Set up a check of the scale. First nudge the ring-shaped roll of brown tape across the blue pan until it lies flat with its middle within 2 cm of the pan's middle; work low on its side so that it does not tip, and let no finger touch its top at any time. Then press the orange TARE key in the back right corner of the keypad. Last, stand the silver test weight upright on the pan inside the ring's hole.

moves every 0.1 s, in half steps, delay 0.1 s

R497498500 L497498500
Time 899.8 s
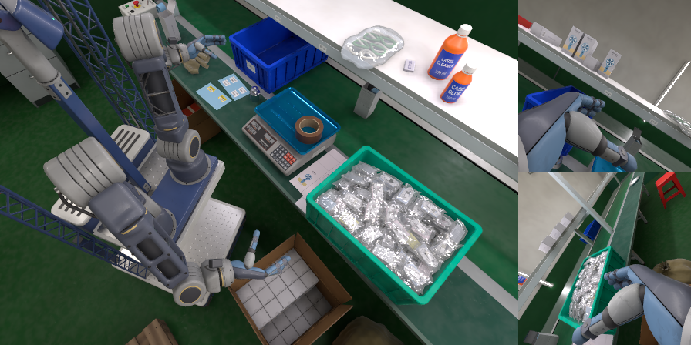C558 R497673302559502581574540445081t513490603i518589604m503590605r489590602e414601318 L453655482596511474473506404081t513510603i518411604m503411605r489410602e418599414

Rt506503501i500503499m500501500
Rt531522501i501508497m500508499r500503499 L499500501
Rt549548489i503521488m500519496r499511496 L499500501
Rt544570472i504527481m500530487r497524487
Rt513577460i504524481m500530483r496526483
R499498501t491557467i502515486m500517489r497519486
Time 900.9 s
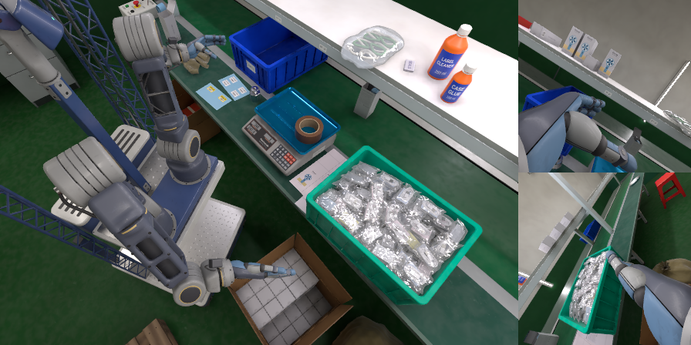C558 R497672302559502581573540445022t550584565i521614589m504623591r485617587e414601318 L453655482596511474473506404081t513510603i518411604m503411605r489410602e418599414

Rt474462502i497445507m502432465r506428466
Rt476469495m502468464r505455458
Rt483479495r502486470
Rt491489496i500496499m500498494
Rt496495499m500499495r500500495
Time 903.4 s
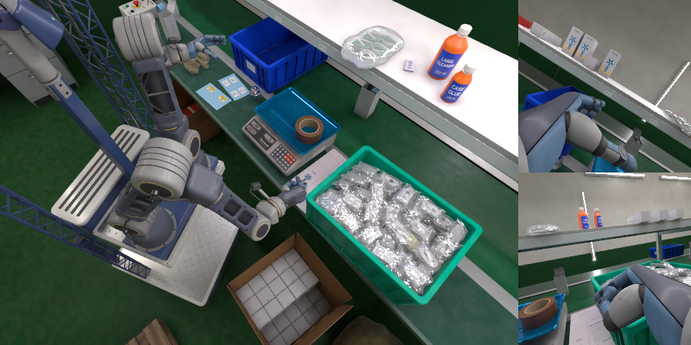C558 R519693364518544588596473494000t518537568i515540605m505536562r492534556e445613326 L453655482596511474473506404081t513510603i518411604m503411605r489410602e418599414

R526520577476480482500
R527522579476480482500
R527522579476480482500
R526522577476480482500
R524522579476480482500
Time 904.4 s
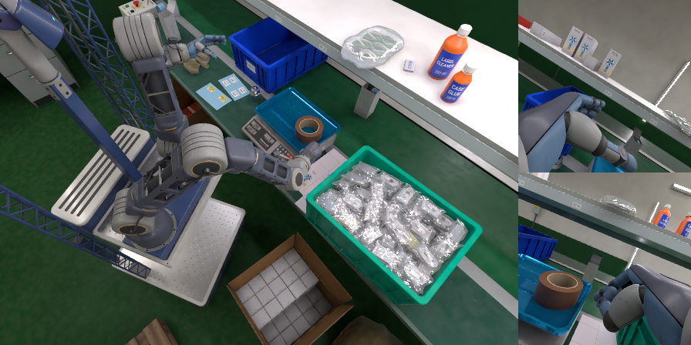C558 R534707406508575565575453546000t518537568i515540605m505536562r492534556e460627346 L453655482596511474473506404081t513510603i518411604m503411605r489410602e418599414

R514510544487490490500
R508506527491494492500
R503502514
hold
R497498500500500500500
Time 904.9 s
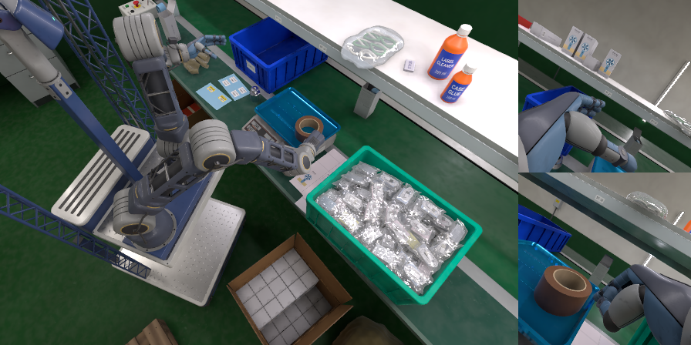C558 R538711416509582557567453557000t518537568i515540605m505536562r492534556e462631352 L453655482596511474473506404081t513510603i518411604m503411605r489410602e418599414

R497498500
hold
R503502503
R510508507
R523520514
R537530522
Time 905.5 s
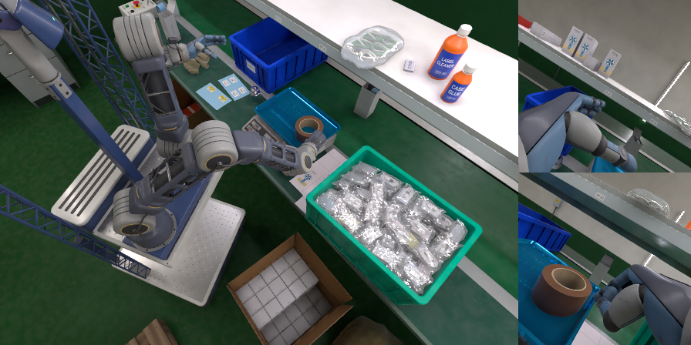C558 R540712417509582557567453558000t518537568i515540605m505536562r492534556e463633353 L453655482596511474473506404081t513510603i518411604m503411605r489410602e418599414

R539538526
R530540526
R516536521
R503530517
R495522514
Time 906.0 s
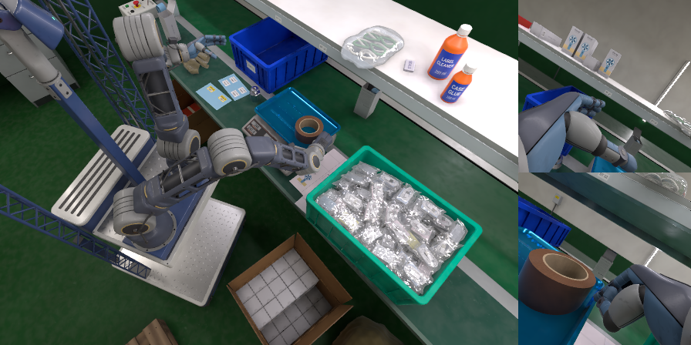C558 R548723424509582557567453558000t518537568i515540605m505536562r492534556e470645357 L453655482596511474473506404081t513510603i518411604m503411605r489410602e418599414

R489516514
R485510519
R482506524
R481504529
R479502530i500501500
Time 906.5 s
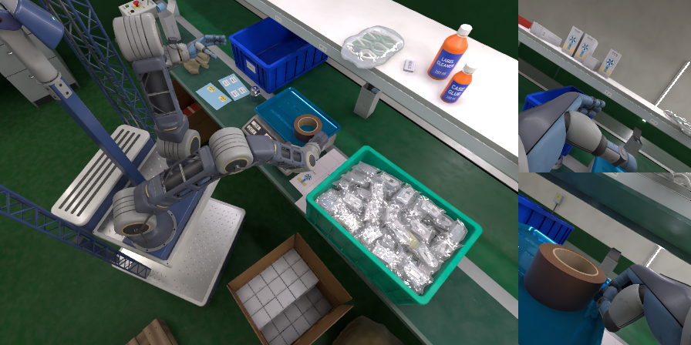C558 R545727429509582557567453557000t518537568i515540605m505536562r492534556e471648360 L453655482596511474473506404081t513510603i518411604m503411605r489410602e418599414

R475500535
R475498537
R477496536
R477496536
R478498534
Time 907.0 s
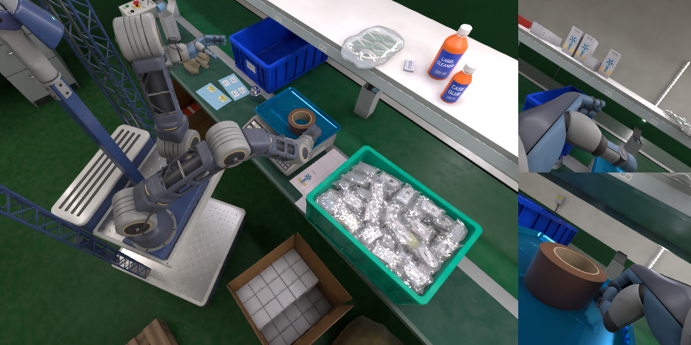C558 R539727438509582557567453557000t518537568i515538604m505536562r492534556e469647365 L453655482596511474473506404081t513510603i518411604m503411605r489410602e418599414

R477498533
R481498526
R486498520i499503501
R493498510
R496498504
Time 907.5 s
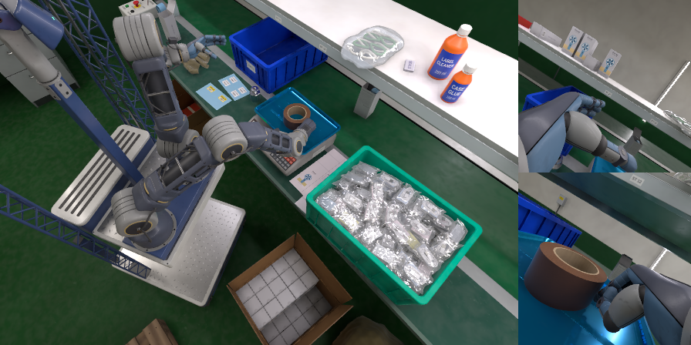C558 R535727445509582557567453557000t518537568i515539604m505536562r492534556e466646369 L453655482596511474473506404081t513510603i518411604m503411605r489410602e418599414

hold
hold
hold
Ri500501500
Ri500501500
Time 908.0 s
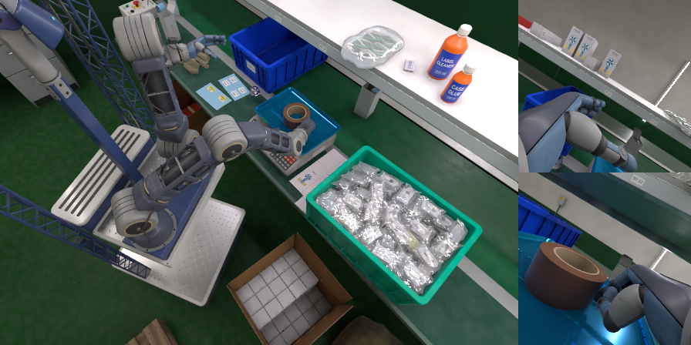C558 R535727446509582557567453557000t518537568i514540605m505536562r492534556e466646370 L453655482596511474473506404081t513510603i518411604m503411605r489410602e418599414

R496496499i500501500
hold
Ri500501501
hold
hold
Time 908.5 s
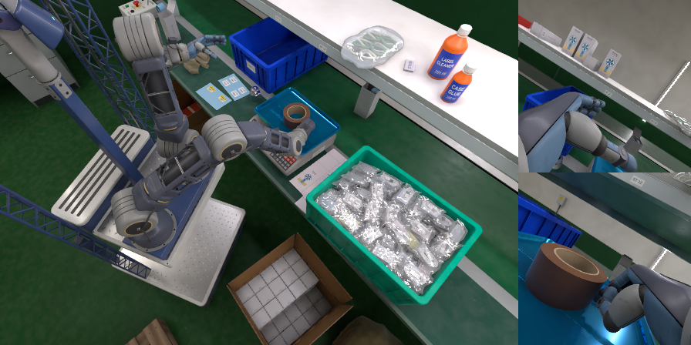C558 R534727445509582557567453557000t518537568i515539604m505536562r492534556e466646370 L453655482596511474473506404081t513510603i518411604m503411605r489410602e418599414

R498494493
R500490486
R498486470
R493482455500502500500
R483478440501506499500
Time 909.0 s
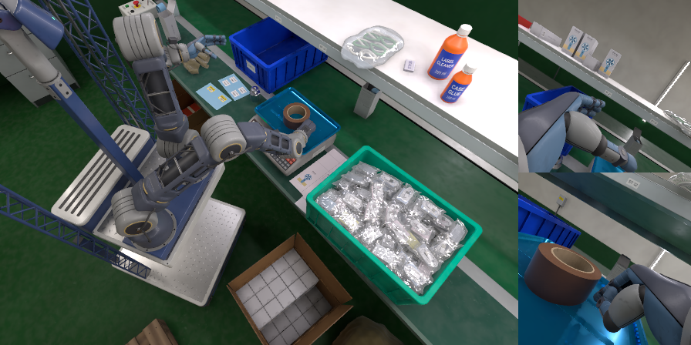C558 R534725441509582557567453557000t518537568i515540604m505536562r492534556e466644368 L453655482596511474473506404081t513510603i518411604m503411605r489410602e418599414

R472480431503510500500
R462482424503512500500
R456484422503512500500
R454492423501514499500
R456502430503516500500
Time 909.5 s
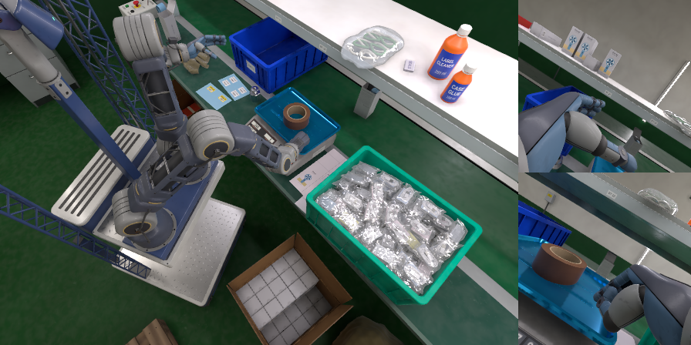C558 R526721422515580558572451549000t518537568i515540604m505536562r492534556e460632361 L453655482596511474473506404081t513510603i518411604m503411605r489410602e418599414

R460512440503516500500
R465520450503514500500
R478528468501510499500e510510496
R491536483501508499500
R501538499
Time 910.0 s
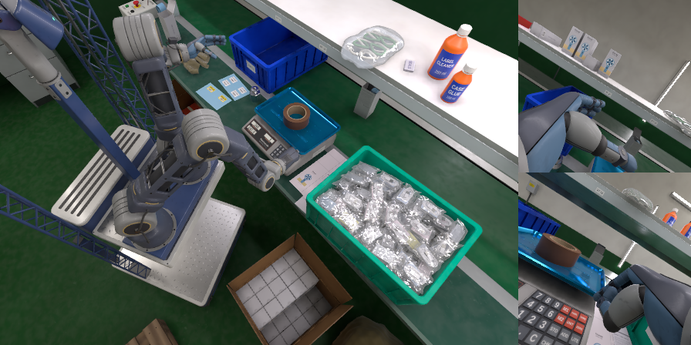C558 R518726409523579557577450539000t518537568i515540604m505536562r492534556e458629359 L453655482596511474473506404081t513510603i518411604m503411605r489410602e418599414

R506536506
R507526507
R504516504
R500508503
hold
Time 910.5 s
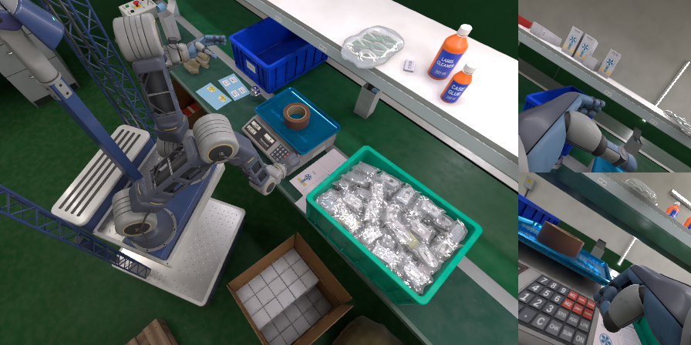C558 R520734409524579557578450538000t518537568i515540604m505536562r492534556e463635361 L453655482596511474473506404081t513510603i518411604m503411605r489410602e418599414

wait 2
R500500500
R501504501
R500508503
R500508503
R500508503
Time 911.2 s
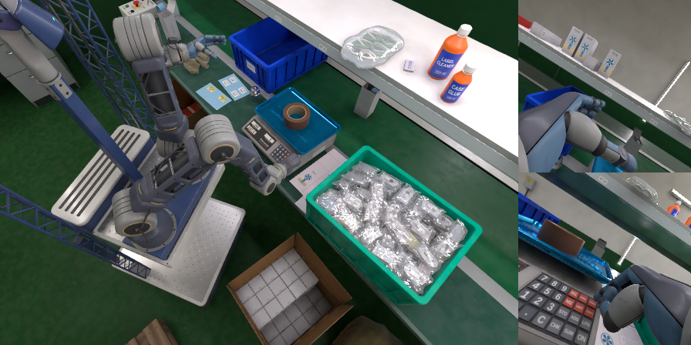C558 R520735410524579557578450538000t518537568i515540604m505536562r492534556e464637361 L453655482596511474473506404081t513510603i518411604m503411605r489410602e418599414

R503508503
R503506503
R501506501
R499506501
R499506501i500499500
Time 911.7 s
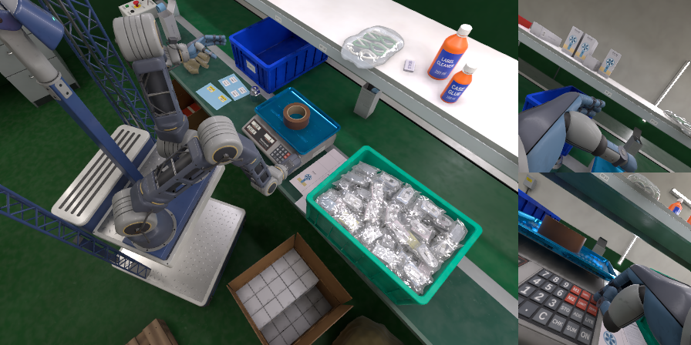C558 R521737411524579557578449538000t518537568i515540604m505536562r492534556e465639362 L453655482596511474473506404081t513510603i518411604m503411605r489410602e418599414

R500508503
R500510503
R496498499i499502501
hold
Ri499502501
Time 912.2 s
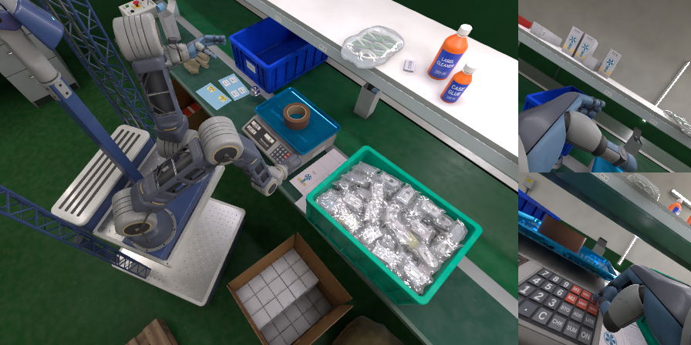C558 R521737411524579557577449538000t518537568i515539604m505536562r492534556e465639362 L453655482596511474473506404081t513510603i518411604m503411605r489410602e418599414

hold
hold
hold
R494490497
R490478496i500501500
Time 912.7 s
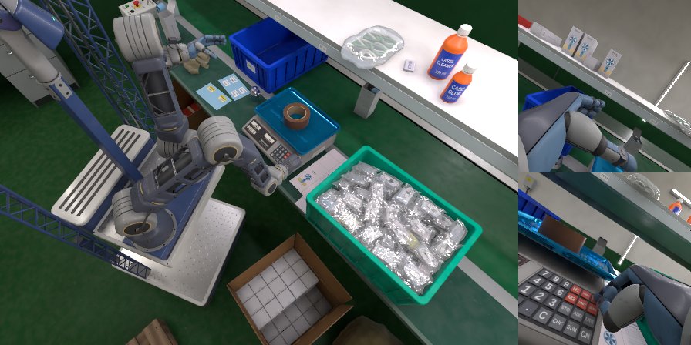C558 R521737411524579557578449538000t518537568i515540604m505536562r492534556e465639362 L453655482596511474473506404081t513510603i518411604m503411605r489410602e418599414

R486460492
R481444488
R484434482
R488430478
R499428475
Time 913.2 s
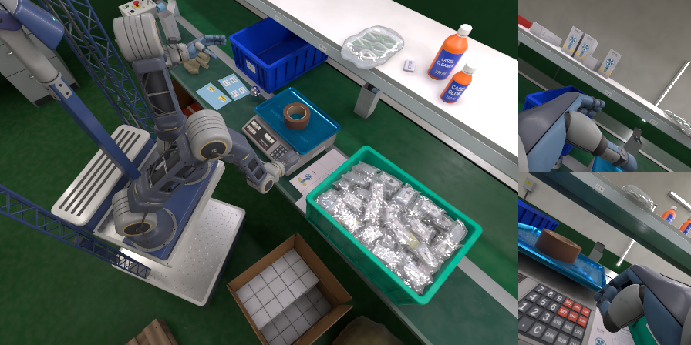C558 R518726408524579557578449538000t518537568i515541604m505536562r492534556e458629359 L453655482596511474473506404081t513510603i518411604m503411605r489410602e418599414

R506430473
R508442477
R507460484
R504478493
hold
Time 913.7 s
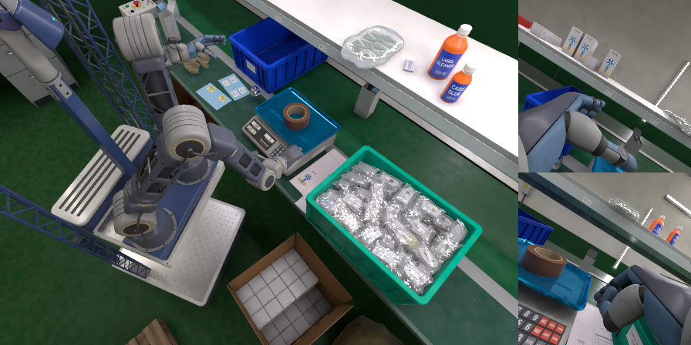C558 R519711402524579557578450538000t518537568i515541604m505536562r492534556e449619352 L453655482596511474473506404081t513510603i518411604m503411605r489410602e418599414

hold
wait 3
Lr500501500
Li501500500m501500500r500517501
Li502500500r501544490
R497498500 Lm502500500r502554465
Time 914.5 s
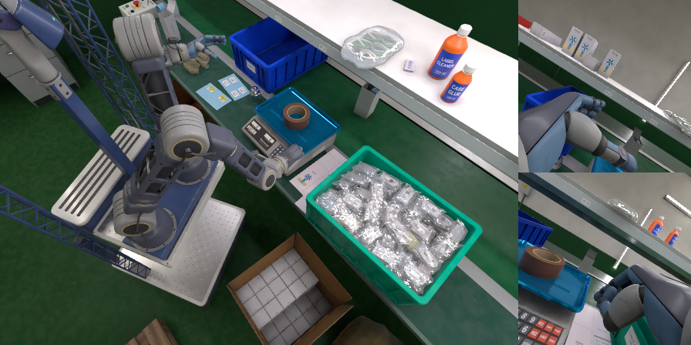C558 R520710402524579557578449538000t518537568i515541604m505536562r492534556e449618352 L453655482596511474473506404081t513510603i518411604m503411605r489413603e418599414

Lr502540456
hold
hold
Lr500501495
L497500500t500495501i500507501m500506500r500499496
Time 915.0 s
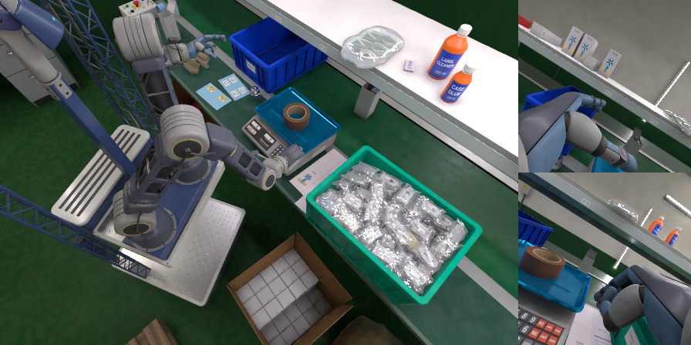C558 R520710402524579557578449538000t518537568i515541604m505536562r492534556e449618352 L453655482596511474473506404081t513510603i520411604m505411605r492467560e418599414

L500508503500498503500t500488501i500515501m500512500
L504518510502498507500t500488501m500512500
L509534520500496514500t500488500i500510500m500512500
L513550527500492520500t500490501i500503500m500505500r500500499
L519568535501490525500t500496500i500502500m500504500
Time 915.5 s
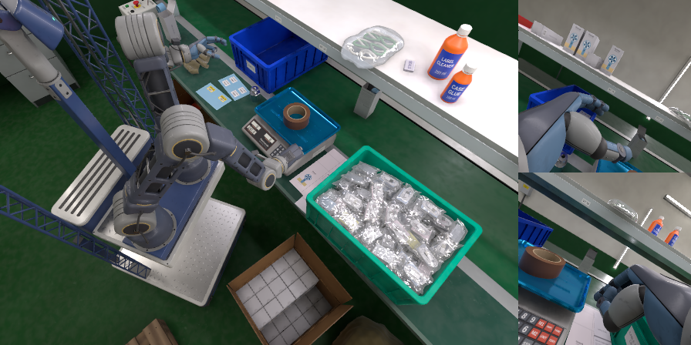C558 R520710402524579557578449538000t518537568i515541604m505536562r492534556e449618352 L454659485596516476475505403061t513498605i520426605m505423605r492466556e419599416

L524580542501490531500t500487500i500507500m500506500
L525584543502488532500t501477496i499513499m500512498r500500498
L525584543502488532500t500496500i500502500m500503500r500499500
L525586543501488534500t500509500i501495500m500497500r500500501
L525586543501488534500m500493501
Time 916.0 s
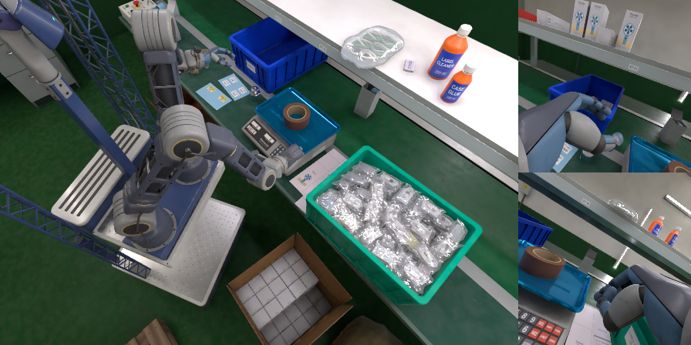C558 R520710402524579557578449538000t518537568i515541604m505536562r492534556e449618352 L460681496589542485484500401031t513478603i519436605m505434604r492466554e425602427

L525586543502486532500
L526586545502486532500i500498500
L526586545502488532500
L526584545502488532500
L526584545502488532500e562542540
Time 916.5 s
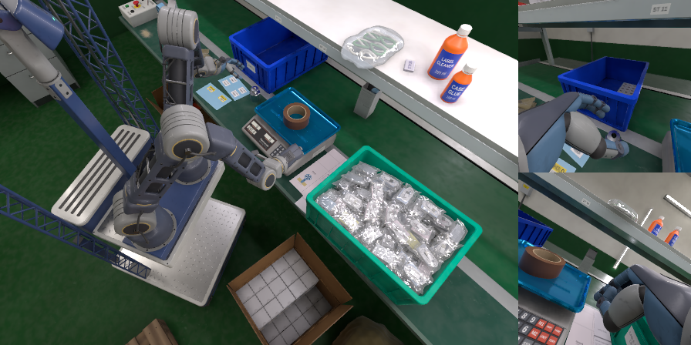C558 R520710402524579557578449538000t518537568i515541604m505536562r492534556e449618352 L467706508573568495495498400053t513494605i520428605m505428605r492466556e438610439

L526584542502488532500e566546535
L523574536501490528500
L520560531501490523500
L512540522502492516500
L506524514502496510500
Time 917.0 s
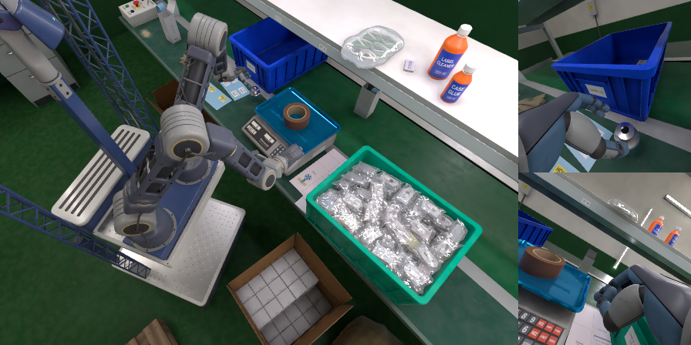C558 R520710402524579557578449538000t518537568i515541604m505536562r492534556e449618352 L474727519553585502505499400054t513494605i520428605m505427605r492466556e454622447

L502510507
L499502501500500503500
hold
hold
hold
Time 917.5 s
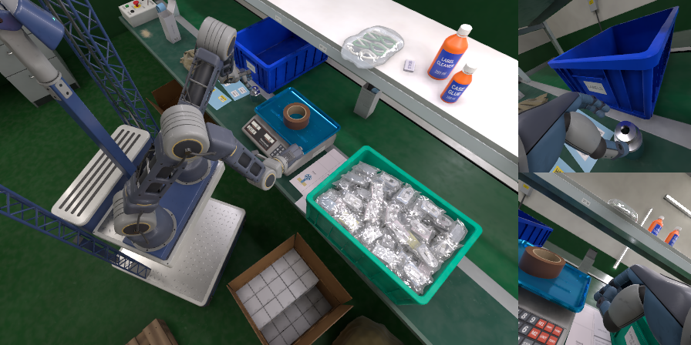C558 R520710402524579557578450538000t518537568i515541604m505536562r492534556e449618352 L475731521548588503507500400054t513494605i520428605m505427605r492466556e459625448

hold
L497496500
L494496500
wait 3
L501506499
L507516498
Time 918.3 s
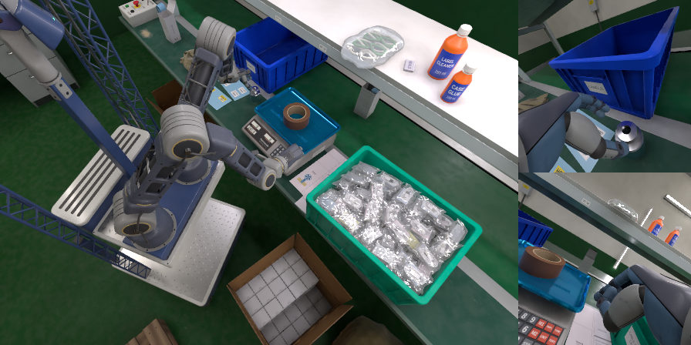C558 R520710402524579557578450538000t518537568i515541604m505536562r492534556e449618352 L474731521548588503507500400054t513494605i520428605m505427605r492466556e458624448

L513526498
L514532500
L516532501
L513526501
L508518500e512516508
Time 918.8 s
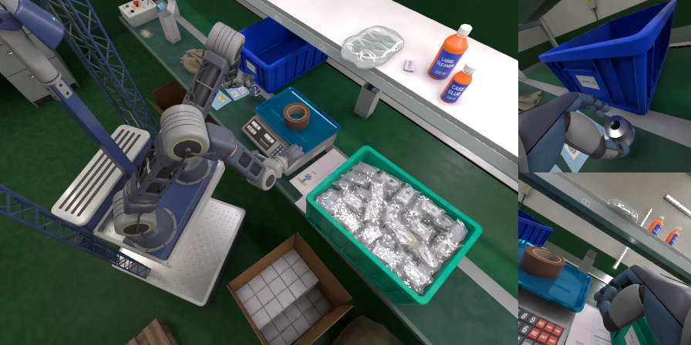C558 R520710402524579557578450538000t518537568i515541604m505536562r492534556e449618352 L478739521548588503507500400054t513494605i520428605m505427605r492466556e464630450

L506512500e504510507
hold
hold
L497498500
Lt500495500i500505500m500505500
hold
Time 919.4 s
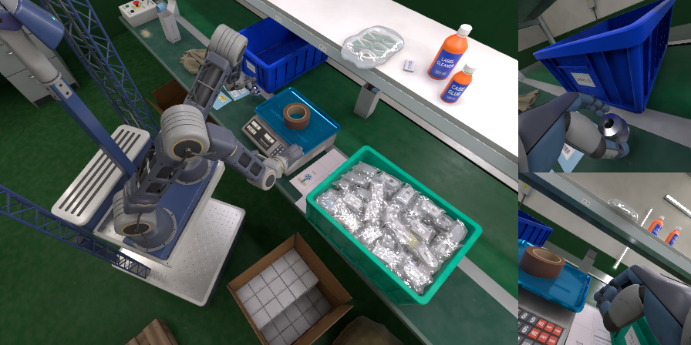C558 R520710402524579557578450538000t518537568i515541604m505536562r492534556e449618352 L480741521548588503507500400053t513494605i520428605m505427605r492466556e466633452

Lm500505500
Lt500496500i500505500m500505500
Lt500496500i500505500m500505500
Lt500496500i500505500m500505500
Lt500496500i500505500m500505500
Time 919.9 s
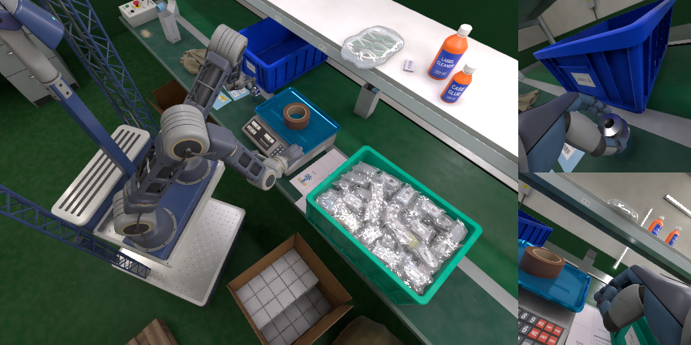C558 R520710402524579557578450538000t518537568i515541604m505536562r492534556e449618352 L480741521548588503507500400039t513487605i520436605m505436605r492466556e466633452

Lt500496500i500506500m500505500
Lt500501500i500501500m500505500
Lt500493499i499504499m500503499
Lt501477494i498512497m500510496r500500498
Lt503463486i498519494m499516493
Lt504460483i498522493m499518492r500500497
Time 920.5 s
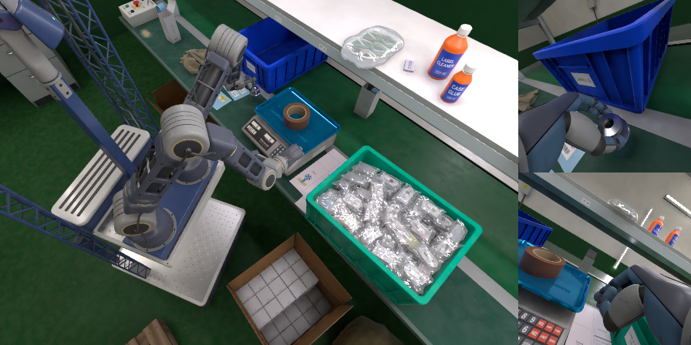C558 R520710402524579557578450538000t518537568i515541604m505536562r492534556e449618352 L480741521548588503507500400031t513483604i520438605m505441605r492466555e466633452

Lt504463484m499517493
Lt504471490i498518495m500511496r500500498
Lm500510497r500500498
Lt506472490r500500498
Lr500500498
hold
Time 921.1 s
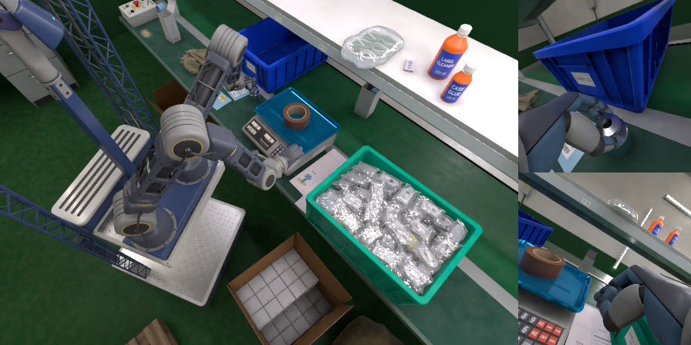C558 R520710402524579557578450538000t518537568i515541604m505536562r492534556e449618352 L480742521548588503507500400028t510482604i521440605m504444604r492466551e466633452

L500492500t507471490r500499498
hold
L499492499501500499500t507469489i497518495m500511497r500499498
Lt507466486i497520494m500512496
L497492500t508462483i496522493m500514495r500499498
Lt508461482i496523492m500515494
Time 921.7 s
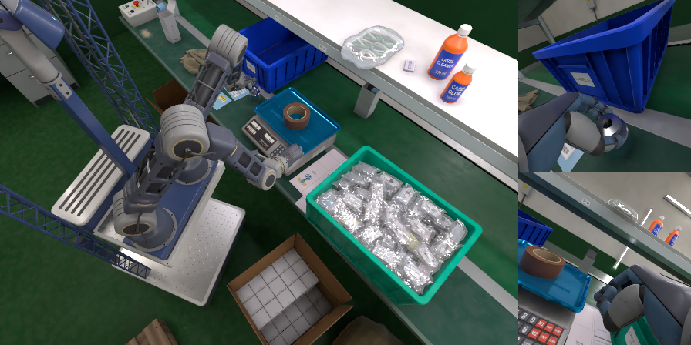C558 R520710402524579557578450538000t518537568i515541604m505536562r492534556e449618352 L480742521548587503507500400028t511482604i521439605m504444604r492465548e466633452

L497486500r500499499
L496478499
L497466497
L500454494500502500500
L507436487500506500500
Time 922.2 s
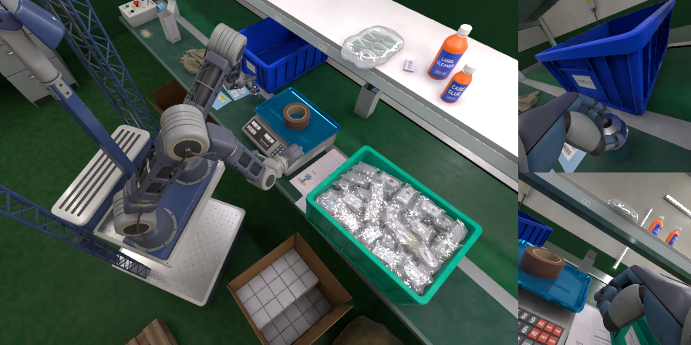C558 R520710402524579557578450538000t518537568i515541604m505536562r492534556e449618352 L480739521548588504507500400027t513482604i518439605m503445604r492464547e465631450

L514426477500510500500
L523426464501516501500e459444458
L532430455500522503500t505461482i499524492m502513495e458448457
L538430448500524503500e457450453
L541432442501526501500e457454453
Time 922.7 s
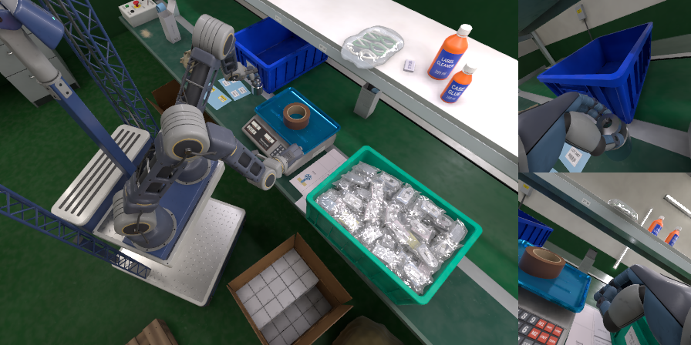C558 R520710402524579557578450538000t518537568i515541604m505536562r492534556e449618352 L485722513547588498495500400027t513482604i518439605m503445604r492464547e457618440

L545434438501528501500e457460456
L547438437500526503500e458468457
L548444435500526503500e462472461
L549450431501528501500e468478464
L551456430500528500500e477482469
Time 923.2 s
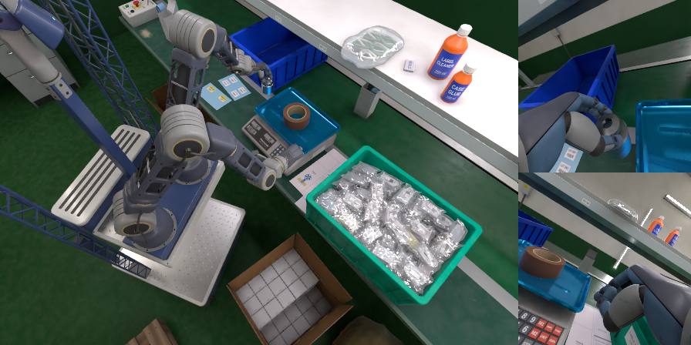C558 R520710402524579557578450538000t518537568i515541604m505536562r492534556e449618352 L498707497543589488471501404027t511482604i520439605m505444604r492464547e446607428

L552464428499526501500e482486472
L555470428500526503500e490490476
L556478427501526501500e497496480
L555484425501526501500e502498483
L554488427501524501500
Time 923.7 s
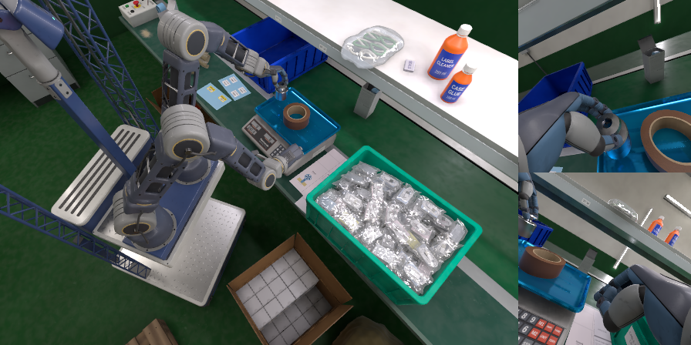C558 R520710402524579557578450538000t518537568i515541604m505536562r492534556e449618352 L514700477537590478448500414027t511482604i520439605m505444604r492464547e443604421

L547492437501520501500
L538494448500518500500t508461481
L525496465500514500500
L514496477500508500500
hold
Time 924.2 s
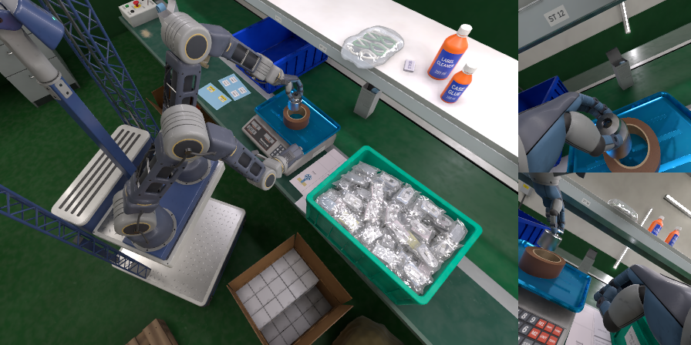C558 R520710402524579557578450538000t518537568i515541604m505536562r492534556e449618352 L526699461532591472433500425027t512482604i520439605m505444604r492464547e445604418

L498494496
hold
hold
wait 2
L496496502
L496498502
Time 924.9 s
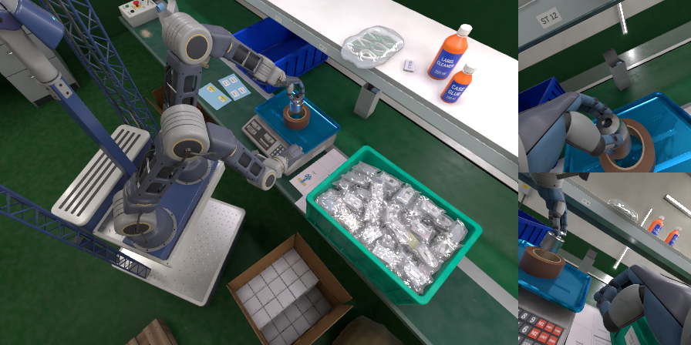C558 R520710402524579557578449538000t518537568i515541604m505536562r492534556e449618352 L526700460531591471433500426027t512481604i520439605m505444604r492464547e446604418

hold
L496494499
hold
hold
L497500497499500499500t509461482m499513496
L496506496498500496500
